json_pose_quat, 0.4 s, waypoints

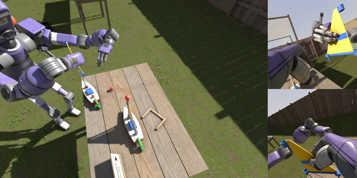R 541 71 347, -68 43 -59, 55 83 -3, 0, tips 14 40 124, 24 51 125, 6 52 125, -10 43 56. L 632 150 273, -5 -65 -76, -36 72 -59, 15, tips 15 -26 125, 15 -68 125, 6 -43 74, -10 -40 66. Base. Camera 1090 -319 812, -27 56 -79, 91 42 -1
{"right": {"position": [0.541, 0.071, 0.347], "rotation": [0.437, -0.263, -0.852, -0.116], "gripper": 0.000, "thumb": [0.014, 0.040, 0.124], "index": [0.024, 0.051, 0.125], "middle": [0.006, 0.052, 0.125], "ring": [-0.010, 0.043, 0.056]}, "left": {"position": [0.632, 0.150, 0.273], "rotation": [0.085, 0.161, -0.924, 0.336], "gripper": 0.015, "thumb": [0.015, -0.026, 0.125], "index": [0.015, -0.068, 0.125], "middle": [0.006, -0.043, 0.074], "ring": [-0.010, -0.040, 0.066]}, "base": [0.000, 0.000, 0.000]}

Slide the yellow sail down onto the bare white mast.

{"right": {"position": [0.541, 0.073, 0.336], "rotation": [0.431, -0.269, -0.853, -0.122], "thumb": [0.018, 0.059, 0.115], "index": [0.021, 0.041, 0.121], "middle": [0.005, 0.044, 0.120], "ring": [-0.010, 0.042, 0.057]}, "left": {"position": [0.631, 0.150, 0.273], "middle": [0.006, -0.043, 0.075]}}
